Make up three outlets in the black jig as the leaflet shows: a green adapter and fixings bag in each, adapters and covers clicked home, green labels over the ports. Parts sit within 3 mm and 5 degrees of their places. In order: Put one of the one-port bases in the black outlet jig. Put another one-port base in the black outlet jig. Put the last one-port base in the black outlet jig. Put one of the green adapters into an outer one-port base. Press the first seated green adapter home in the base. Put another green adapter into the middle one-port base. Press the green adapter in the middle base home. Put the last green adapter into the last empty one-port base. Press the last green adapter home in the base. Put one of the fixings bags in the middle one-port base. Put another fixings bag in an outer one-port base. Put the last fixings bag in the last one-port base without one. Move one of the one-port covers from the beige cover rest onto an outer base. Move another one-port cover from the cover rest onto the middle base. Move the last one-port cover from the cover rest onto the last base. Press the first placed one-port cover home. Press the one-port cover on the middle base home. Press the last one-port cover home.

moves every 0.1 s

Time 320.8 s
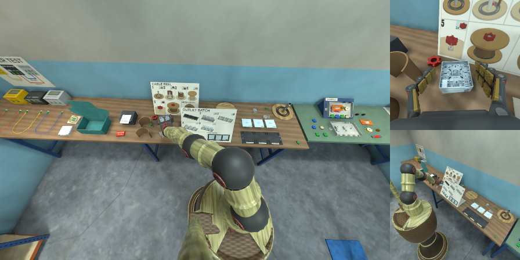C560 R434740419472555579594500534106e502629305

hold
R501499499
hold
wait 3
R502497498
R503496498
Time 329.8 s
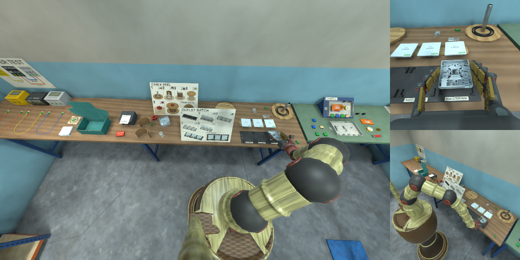C560 R669742379503554584600500496085e622614293

hold
R500499494
R500500491500501500500
R500502493
R499504497
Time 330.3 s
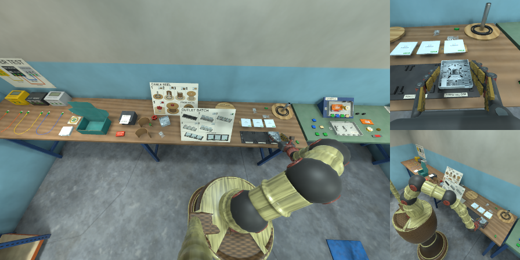C560 R670744377504554584600500496085e623614293

R498505499
R499504499
R499503499
R499502499
R498501499
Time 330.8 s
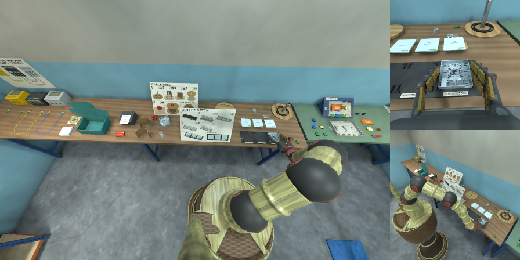C560 R670746377504554584600501495085e623617293

hold
hold
R498499499500500500513
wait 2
R499499499
Re494506498
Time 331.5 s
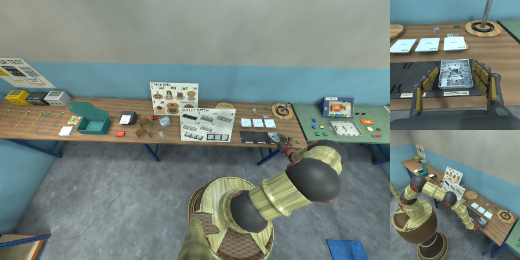C560 R669747377503554584600501495094e623617293

hold
R499491499500500499500
R499480499e495488497
R489469497499500501500
R471463494495499505500
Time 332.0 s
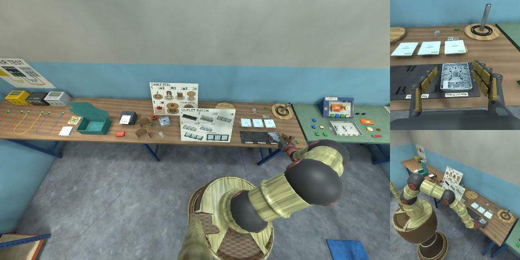C560 R668741376504555583600501495098e619612291

R454465491491498508500
R446469490488498510500
R441475489487497511500
R440477489486496510500
R439480489486496508500
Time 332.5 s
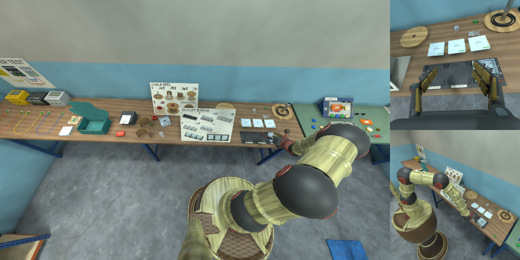C560 R641726371491571570599516496098e607584292

R439480489486496506500
R438481490487496504500
R437480492488495502500
R436480494488493500500
R437480496489493499500
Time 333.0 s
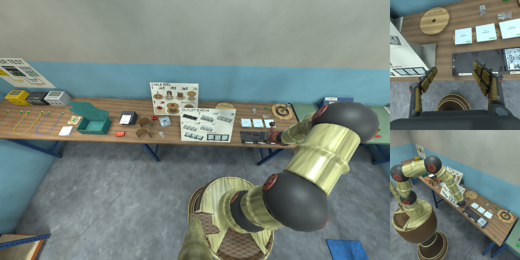C560 R612717367484583553598520498098e588564295

R438480498490493497500
R438480500492492496500
R437480501494491495500
R438480502496491493500
R438480504498491493500
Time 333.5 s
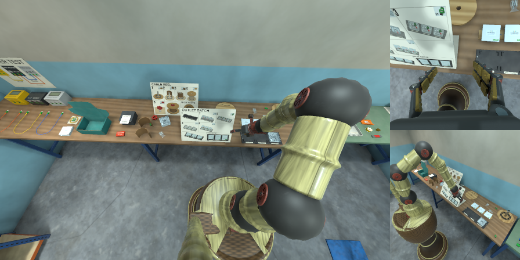C560 R577705367488592538599509509098e567549295

R438479506499491493500
R439480507501491493500
R439481508503491493500
R440480509505491494500
R441479510507492495500
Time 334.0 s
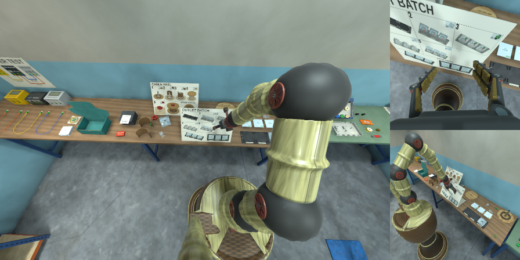C560 R548696371495592538597495523098e548541292

R441479511508493497500
R442479512509493498500
R443479514510494499500
R443479516511495501500
R442479517512496502500
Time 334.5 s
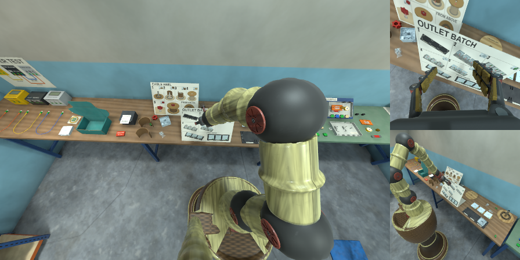C560 R514685380496584554593483533098e537542283

R443479518512496504500
R444479520512497505500
R445479521512497506500
R444479523512498508500
R445479524512498509500
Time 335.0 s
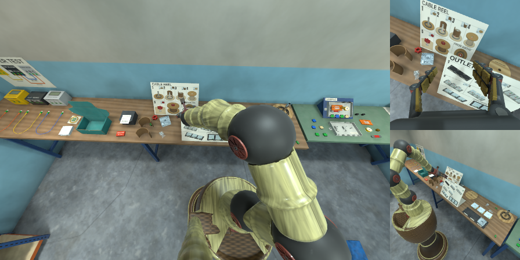C560 R483675391487570570593483533098e530553279

R446480526512499510500
R446483527512499511500
R447492527510499512500
R448505527509499511500
R454521525507499510500
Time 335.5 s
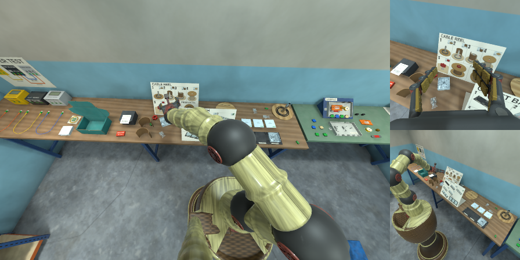C560 R453671406476553582595494532098e521570284

R461537520504498508500
R471548515502498505500e475548528
R479554511500499503500
R485558508499499502500
R490561505498499501500
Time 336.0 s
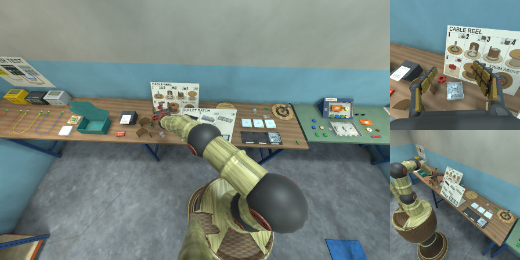C560 R437697414471549582594501533098e509594296

R495562503498499500500
R498562502497500499500
R500560501497500498500
R502554500498500498500
R503539499498499499500
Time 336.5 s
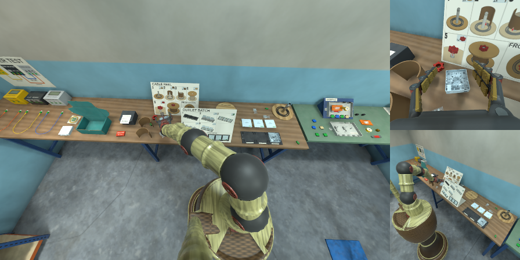C560 R434729416472554580594500533098e501616304

R504517499
R504501500500500500500
hold
hold
R501507505500499500508
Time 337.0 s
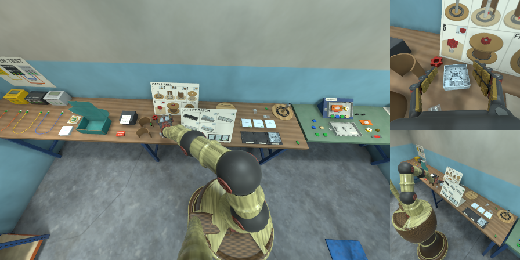C560 R434734416472555579594500534098e501620305

R500516511500498500500
R501521508500498500500
R501518502
R502513498
R502508498
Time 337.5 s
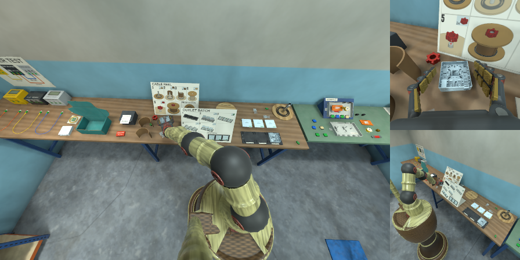C560 R434744418470555578593500536106e501629307

hold
R502500499
hold
hold
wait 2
R502497498
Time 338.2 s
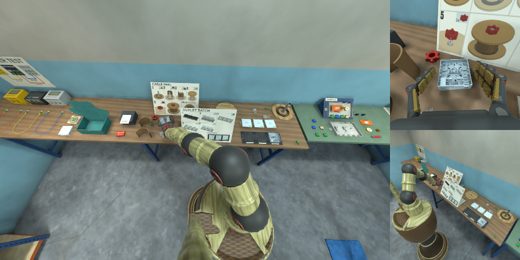C560 R434745419470555578593500536106e501630308

hold
R502497499
hold
hold
hold
R500498499500499501473
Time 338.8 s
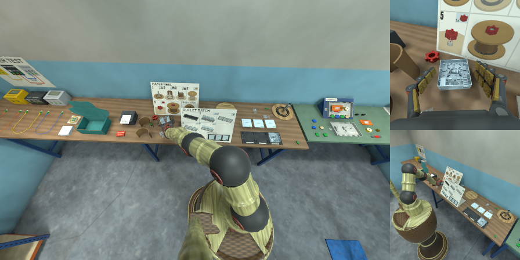C560 R434745419470555578593500536106e501630308

R499497499
hold
hold
hold
hold
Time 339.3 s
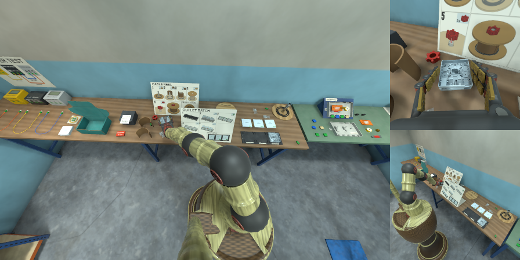C560 R434745419469555578593500537086e501631307

hold
hold
R501498499500500500491
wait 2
R502495499
R502481499501500500500
R503463499502500501500
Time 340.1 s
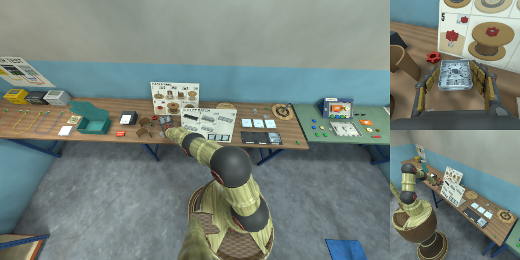C560 R434742418469554578593500537085e502629307

R505446498
R507436498502501501500
R510432498502501500500
R514434497502501499500
R518436497501501498500
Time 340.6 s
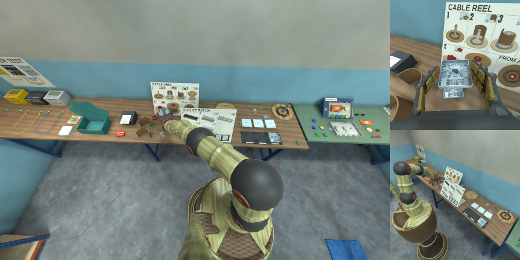C560 R438711418469551580593500536085e508605300

R522438496500502497500
R528439495500502496500
R534442493499502495500
R540446492498502495500
R545451492497502494500
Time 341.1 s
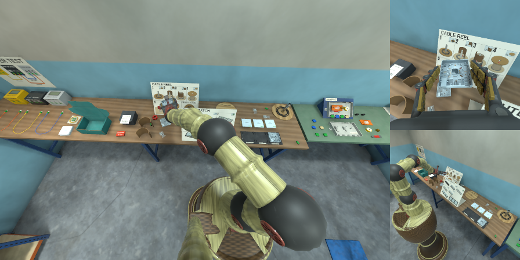C560 R453681415475553581594494534085e518578291

R550457491496502493500
R554462490495502493500
R557468489494502493500
R560473488493502494500
R562478487493502495500
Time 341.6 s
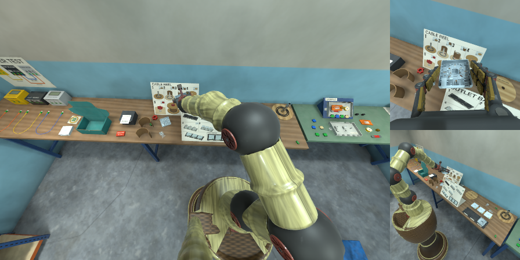C560 R478664411482561577594486532085e531554284

R564483487492502496500
R565488487492501497500
R565491487493501498500
R565495487494501499500
R565497486494502501500
